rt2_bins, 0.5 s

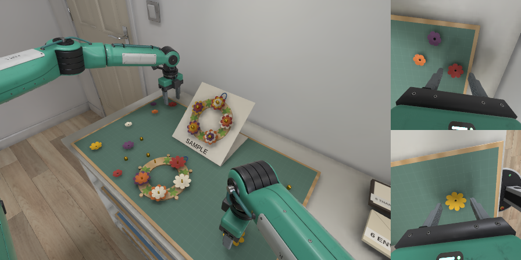R 498 -231 49, 0 1 -100, -99 -11 0, 71. L 777 365 49, -1 1 -100, 100 2 -1, 64. Base. Camera 266 -315 574, 53 54 -65, 72 -70 1

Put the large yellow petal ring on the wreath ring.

0 128 129 128 128 128 128 91 128 128 128 128 128 128 107 128 128 128
